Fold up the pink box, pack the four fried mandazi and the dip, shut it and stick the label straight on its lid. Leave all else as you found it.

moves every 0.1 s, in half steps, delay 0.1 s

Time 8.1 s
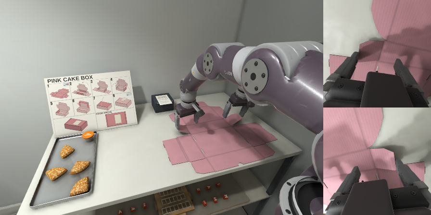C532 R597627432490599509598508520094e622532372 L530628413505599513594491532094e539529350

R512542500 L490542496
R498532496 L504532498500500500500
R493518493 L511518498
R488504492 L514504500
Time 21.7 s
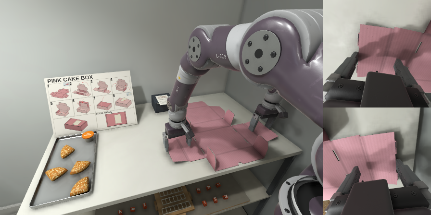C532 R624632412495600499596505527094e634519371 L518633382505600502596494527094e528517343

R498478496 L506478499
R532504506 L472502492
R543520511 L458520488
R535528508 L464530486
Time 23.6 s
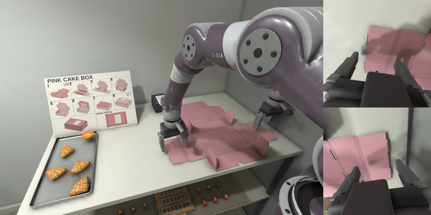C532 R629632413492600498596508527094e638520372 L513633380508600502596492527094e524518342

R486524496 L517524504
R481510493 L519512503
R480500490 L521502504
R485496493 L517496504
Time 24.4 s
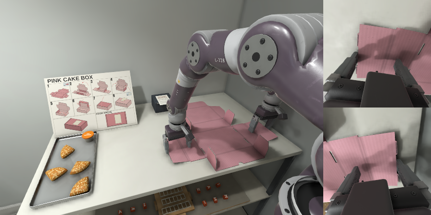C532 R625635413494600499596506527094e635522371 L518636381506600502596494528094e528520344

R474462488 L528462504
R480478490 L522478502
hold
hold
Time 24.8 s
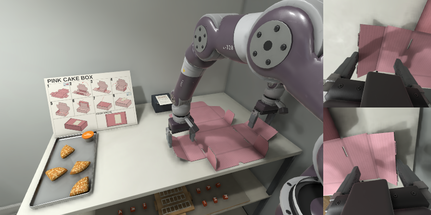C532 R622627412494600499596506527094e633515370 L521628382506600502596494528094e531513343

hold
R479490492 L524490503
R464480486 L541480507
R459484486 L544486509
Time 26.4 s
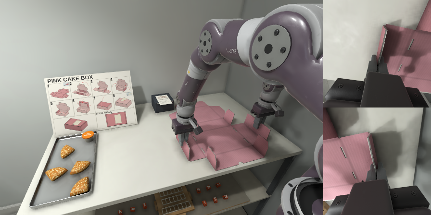C532 R620630411500600501596500528007e630518370 L523631383500600500596500527007e534516345

R492464495 L510464499
R483448494 L518448502
R474446488 L527446503
R466452486 L536452506
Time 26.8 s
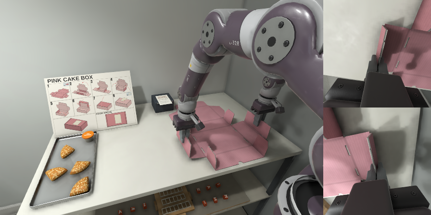C532 R619624411501600501596499528007e629512368 L525625383500600500596501527007e535510344

R459458486 L541458510
R453470484498500503500e489488491 L549468512e527476506
R450480485497500505527 L549478512500500496527
R467492488 L533494507
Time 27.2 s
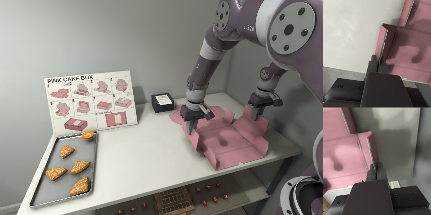C532 R611614409502600501596498528007e624505364 L532615385498600499596502528007e541502344

R488496497500500504529 L511496505503500495519
R503472499 L499472497
R507448493499500502506 L496448491501500498505
R508438491 L496438488
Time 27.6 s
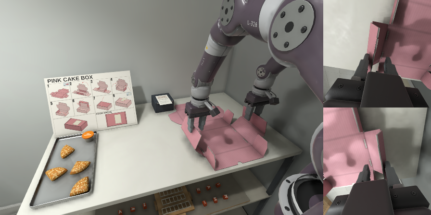C532 R607611408501600500596499528040e623502363 L536612387500600500596500528040e543499343

R503444492500494500511 L500446486500506500510
R475466487500464500500 L512468470500536500500
R445490479500432500511 L525490450500568500510
R432500473500418500500 L529498440498582499500
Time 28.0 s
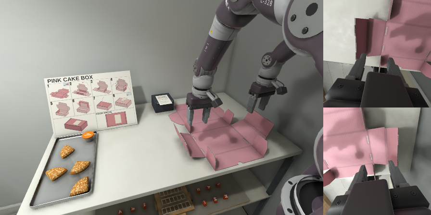C532 R606600406500600500592500539057e623494359 L537602383500600500599500516056e544490338

R430502472499414502510 L530500438498584499510
R432520476499416502500 L528510444500584500500
R432542480500416500509 L527520453500584500510
R429552485500414500500 L525530461500584500500
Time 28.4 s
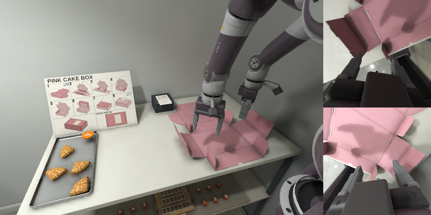C532 R590603400500600500550500587078e614497357 L543603370500600501589500454075e547485334

R430558486499416502507 L521538466500584500509
R438564486501424503500 L520544468499578502500
R446568487501436503500 L518550471500568500500
R470580491502462501500 L512562481500540500500
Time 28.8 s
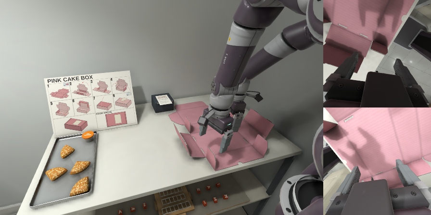C532 R575615397501600500489501599094e604510357 L548611363500600500544500410094e550488335

R490588496 L504574493500514500500
R501558498 L502580501
R503520502 L502576501
L501544498
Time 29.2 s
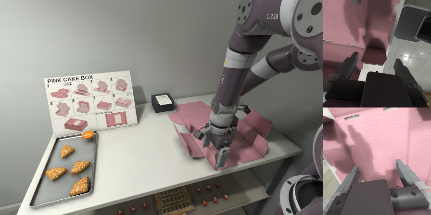C532 R571631396501600500472500596094e600524357 L549627361500600500526500404094e551502341

L499512497
L500498496
R502498497
R501502498 L502500501
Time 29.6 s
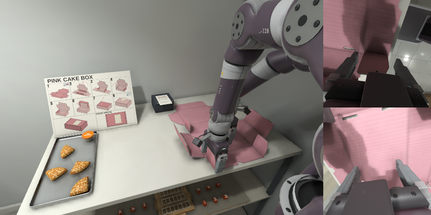C532 R571632396500600500473500596094e600524358 L549633360500600500527500404094e550507343

R496518502 L498502506
R494536506 L494502510
R496534502 L492502512500498500500
R500522500 L494500513
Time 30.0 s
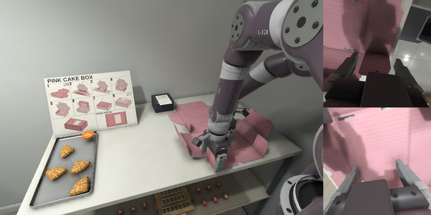C532 R570636397501600500473500596094e600529358 L549634362500600500527500404094e550508343

R502514497499498502500 L495490511
R502514497 L496480510
L497472512
L496468517
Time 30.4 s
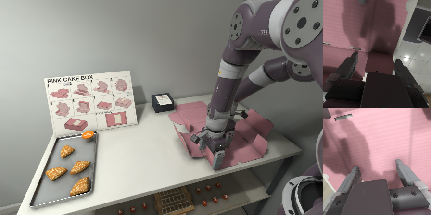C532 R570638397500600500473500596093e600532358 L548632364500600500528500404094e549507343

L494466520
L493464526
L490466534
L490470538502500501496
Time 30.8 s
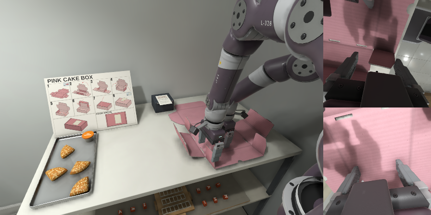C532 R570638398500600500473500596094e600532358 L546625368500600499528499404094e548502342

L489474547
L487482551504500500472
L483492556504500500500
L483502560504500500460
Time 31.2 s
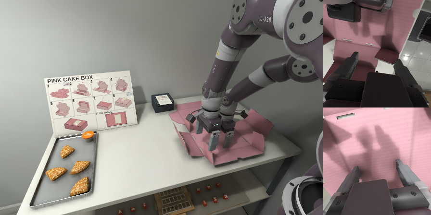C532 R570638398500600500473499596094e600532358 L544618376500600498528498404089e547500343

L483524556504500500481
L486532548
L493532526503500502500
R503512495 L498528506
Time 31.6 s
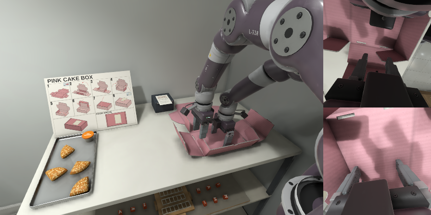C532 R570638398499600500473499596094e600532358 L541620388501600499528499404047e545507346

R503498495 L502522494
R503484495
R502468497500500500500
R502456497
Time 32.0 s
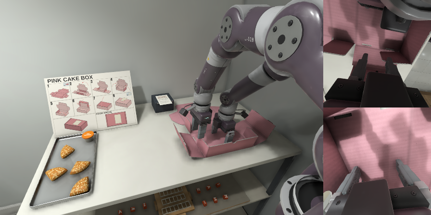C532 R570637397500600500472500596094e600530358 L540623389500600499528499404048e545510347

R500428496
R503404492 L502504494
R504406472
R509428444498500499490
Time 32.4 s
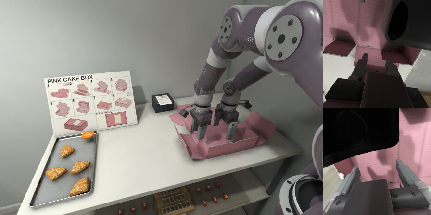C532 R570622397499600500472499596094e601516357 L540623389500600500528500404047e546509347

R516462420
R519498408498500499492
R514546438
R505580477498500499472
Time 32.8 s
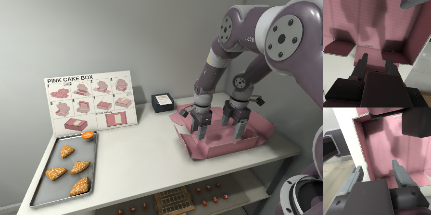C532 R573613381500600500472499596076e601501349 L540623389500600500528500404047e546509347

R502582497
R500566500500500500478
R502552497
R502540497502500501487
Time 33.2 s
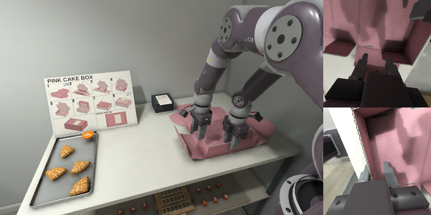C532 R574630379501600499472501596026e598514351 L540623390500600500528500404048e546510347

R502524497
R500510500502500501487
R500504500
R499506502
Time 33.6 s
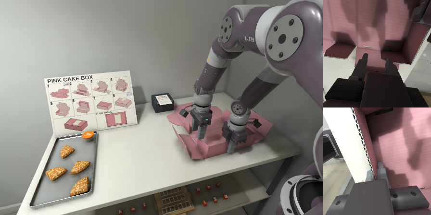C532 R574636378500600500472500596008e598519351 L540623389500600501528501404047e546510347

R500510500
R501514498 L503502492
R501516498 L502482494
L500462500498500499540
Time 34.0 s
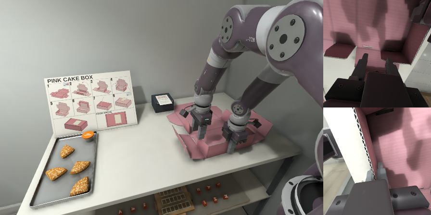C532 R574636378500600501471499596007e598519351 L540622389500600501527501404047e546509347

L489454540500500500540
L477464578504500500531
L470490599515500502500
L469516604524498503500
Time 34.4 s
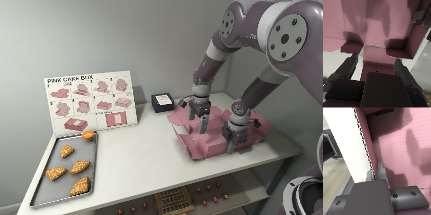C532 R574636378500600501471499596007e598519351 L538614397500600502527502404093e545508347

R501516498498504499500 L475540584524500503500
L484558554517500504500
L493574529
L498578511
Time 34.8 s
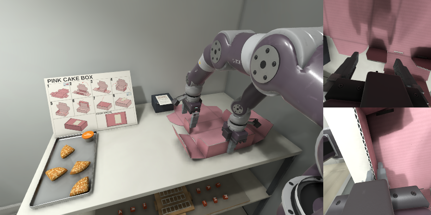C532 R574636378499600500471499596007e598519351 L533622415498599516528516405093e543524350

L499554502
hold
hold
hold
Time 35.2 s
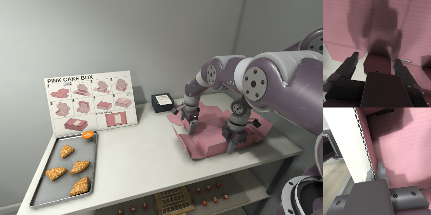C532 R574636378499600500471499596007e598519351 L533633416497599517528517405093e543536350

hold
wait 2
L500502500
hold
hold
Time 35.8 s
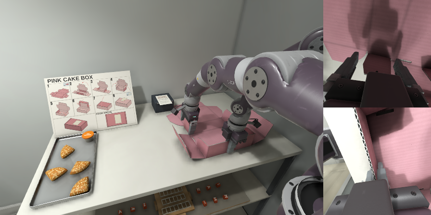C532 R574636378499600500471499596007e598519351 L533633416497598517528517405093e543536350

hold
L498504485497498498500
L497506472492494497500
L499496476494496498500
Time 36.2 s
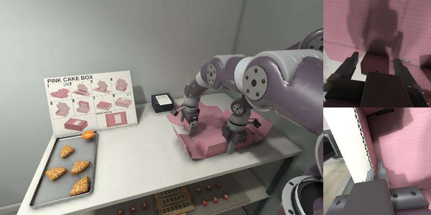C532 R574636378499600500471499596007e598519351 L532634414498599515529515406093e542536350

L502484482496498500500
L502476485494500498500
L505472484494500498500
R504514498 L508470477491500499500
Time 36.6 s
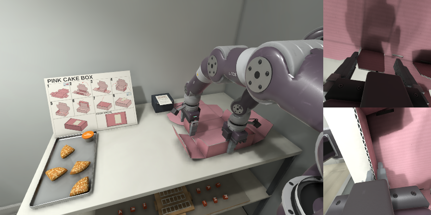C532 R574636378499600500471499596007e598519351 L532630411498599512530512405094e542530350

L509470470489500498500
L512470463488500497500
L514474456487500499500
L515480450487500499500
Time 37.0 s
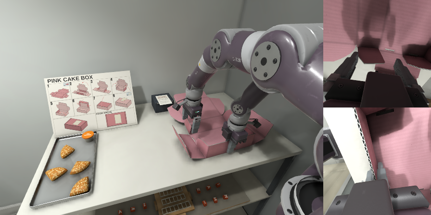C532 R574636378499600500471499596007e598519351 L534622406499600507531507405094e542521350

L517486447488500497489
L519494444
L519506441494502498492
L518516442
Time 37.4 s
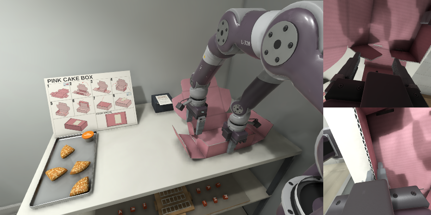C532 R574636378500600500471499596007e598519351 L537619396500600503531503405076e544511347

L516524449494500498490
L512526467
R504514498498504499537 L506522487496500500489
R504508498 L501518498
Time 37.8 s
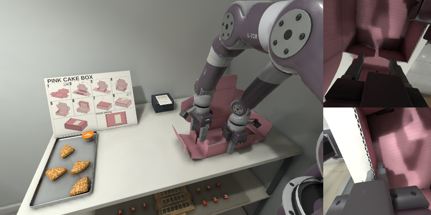C532 R574636378499600501471499596007e598519351 L540622387500600501531501405057e545508346

R504496498498502499540 L500514500498500499490
R503450502500498500510 L500514500500500500500
R510412504500498500508 L500514500
R520404510500510500500
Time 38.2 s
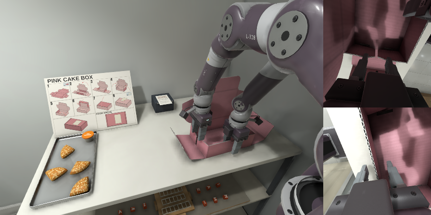C532 R575629378500600500471500596057e598516351 L540622387501600500530500405046e545509346

R530410519500526500505
R541424529500546500500
R551442532500564500503
R558458535502582501500
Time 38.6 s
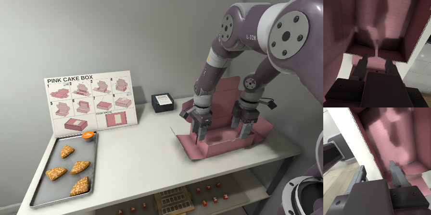C532 R582611383499600501496499600065e606499350 L540622387500600500530500405046e545509346

R565468536502596501503
R567474536501600503500
R566476537502598504500
R566476537502598504500
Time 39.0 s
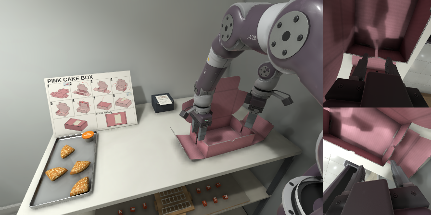C532 R596605391497600503563499578067e616492352 L540622387500600500530500405046e545509346

R566476537504600505506
R561488534504600505500
R557502529505600508503
R556510531505600510500
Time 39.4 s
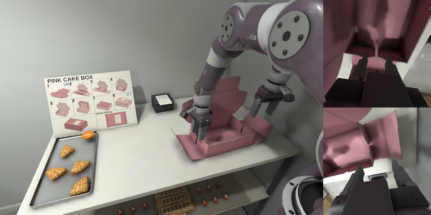C532 R610601399497600508599502512077e625489354 L540622387500600500530500405046e545509346

R554510530505598510504
R553510529507598512500
R553512529507598512504
R553512529506598513500
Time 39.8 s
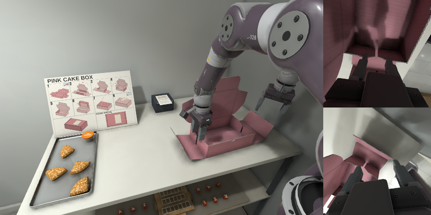C532 R622604406496599515580512441085e632490357 L540622387500600500530500405046e545509346

R551510528505592515500
R530504517504556509500
R508500505503518502500
hold
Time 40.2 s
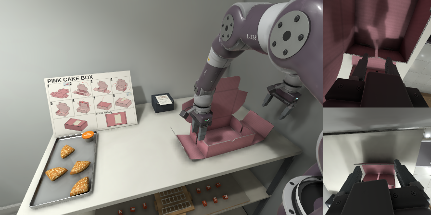C532 R631605411497598520536520409084e638493359 L540622387500600500530500405045e545509346

R498500499
R498506499498500499500
R498536499494500498500
R498568499489500498500
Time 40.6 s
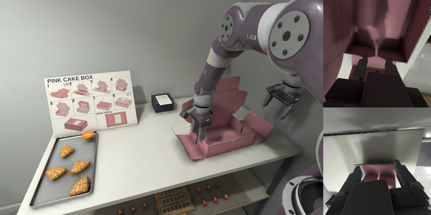C532 R631607411497598519536519409084e638493360 L540622387500600500530500405045e545509346

R498582499489500498500
R498582499487500499500
R492576497482502498500
R485572493479506499500
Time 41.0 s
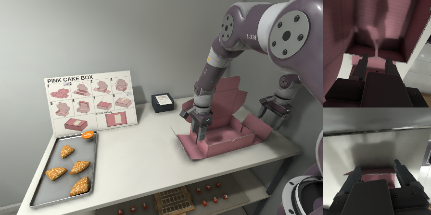C532 R631624411499600510536510407084e637507366 L540622387500600500530500405045e545509346

R474566486483504496500
R465542487
R464502486503496502500
R464472486511492502500
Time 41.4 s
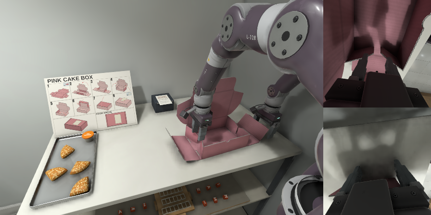C532 R625635408500600500534500406084e633521370 L540623387500600500530499405046e545509346

R464456489521484504500
R463454491532478506500
R464460494538476508500
R461466494538474508500
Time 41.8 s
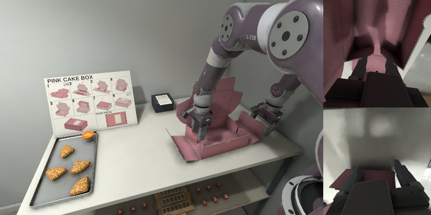C532 R617626406495598520545520413084e629510365 L540622387500600500530500405048e545509346

R450470492533472504500
R437476488528468504497
R428494490522462500500
R431510494518458495491
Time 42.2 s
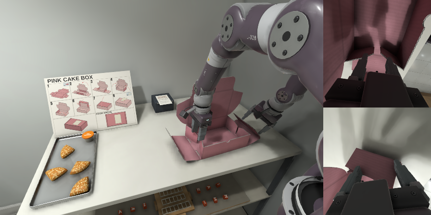C532 R606620404485590541562541433081e624504358 L540622387500600500530500405047e545509346

R449520505520452487500
R467520519526446481488
R477516525527444479500
R483510527527444477492
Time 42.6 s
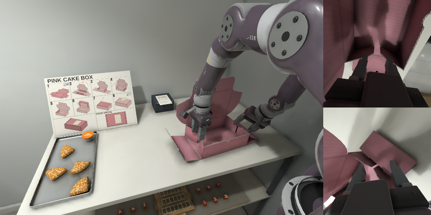C532 R596624406479585548586540469064e619510357 L540622387500600500530500405046e545509346

R488504523528448471500
R490502520530452467493
R491500513531456463500
R494500510531460463494
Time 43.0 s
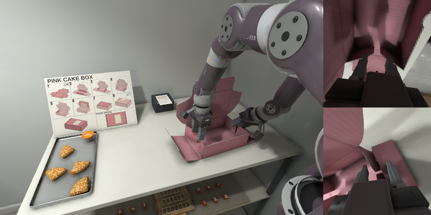C532 R593625411477579557597519512049e617514357 L540623388500600500530500405046e545509346

R498514506522472473500
R502528504509486487500
R503534502503496495500
R503532499501500498496
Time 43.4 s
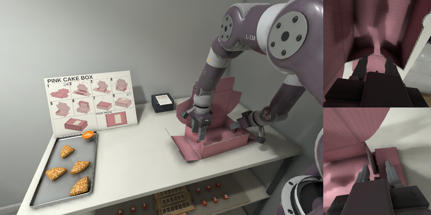C532 R593629413480575563595500530043e615520357 L540623388500600500530500405046e545509346

R502520497
R503506499499500502487
R507504500
R511504502500500500483
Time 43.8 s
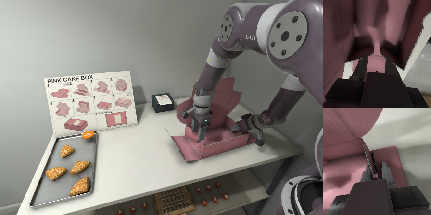C532 R593633413480574564595500530026e615524358 L540623388500600500530500405045e545509346

R515504502
R518506502499500502488
R518506502
R518504502
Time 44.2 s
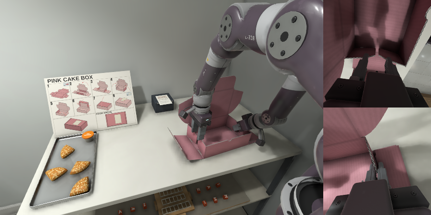C532 R595632414480574564595499530009e615524358 L540622388501600501531500405044e545509346

R513498501
R507492500
R503490499
R501490498
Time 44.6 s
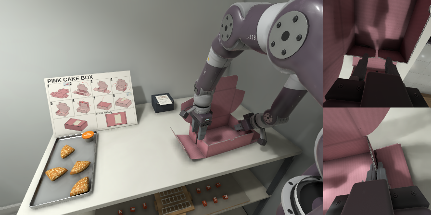C532 R596632414481574564595499530007e616523358 L540622388500600501530500405045e545509346

hold
R503494499
R503496499
hold
R503496499498498503519
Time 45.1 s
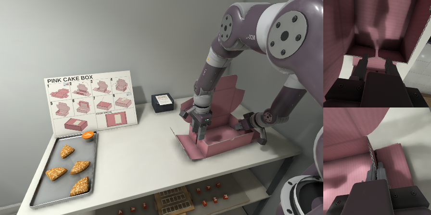C532 R596631414481574565595498530007e616522358 L540622388500600501530500405045e545509346

R501494498
R500488496498498503510
R503460481497498505500
R509430468493496507508
